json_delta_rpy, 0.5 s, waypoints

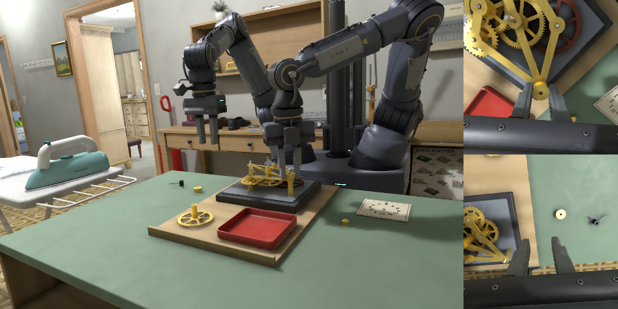R 455 -232 158, 0 0 -100, -1 -100 0, 30. L 482 16 91, 0 0 -100, -57 82 0, 22. Base. Camera 1162 298 311, -82 -53 -22, -53 85 -8

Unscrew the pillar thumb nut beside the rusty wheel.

{"right": {"position": {"x": 0.0, "y": 0.1, "z": 0.1}}, "left": {"position": {"x": -0.2, "y": 1.0, "z": 1.2}, "rotation": {"roll": 0.0, "pitch": 0.0, "yaw": 62.5}, "grip": 0.00}, "base": {"forward": -0.1, "left": 0.2, "turn_left": 0.0}}
